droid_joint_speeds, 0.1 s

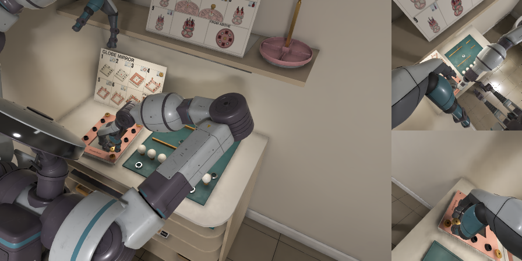R joints 142 23 -114 120 100 -31 -3, 512 155 78, -1 -2 -100, -7 100 -2, 17, tips 21 39 153, 34 77 155, 9 76 154. L joints 163 39 -88 82 132 -115 45, 574 154 588, -68 0 -74, -71 27 65, 119, tips 21 14 152, 30 -130 154, 6 -130 154. Torso joints 352. Base. Camera -89 -512 1017, 65 28 -70, 42 -91 3

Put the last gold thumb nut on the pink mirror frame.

[0.03, -0.50, 0.04, -0.24, -0.09, 0.09, 0.37, 0.98, 0.000, 0.000, 0.000, 0.000, 0.000, 0.000, 0.000, 0.000, 0.000, 0.00, 0.00, 0.00, 0.01, 0.00, 0.01, 0.01, 0.00, 0.000, 0.000, 0.000, 0.000, 0.000, 0.000, 0.000, 0.000, 0.000, 0.005, 0.000, 0.000, 0.00]
